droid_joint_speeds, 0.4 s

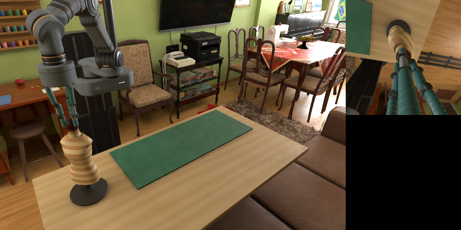R joints -15 59 25 87 -22 79 -124, 492 -226 1140, 2 0 -100, 84 -54 2, 27. Torso joints 865. Base. Camera 1221 -324 1526, -71 51 -49, 58 81 -1

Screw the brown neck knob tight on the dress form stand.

[-0.14, 0.18, 0.07, -0.11, -0.01, 0.05, 2.02, 0.83, 0.000, 0.000, 0.000, 0.000]
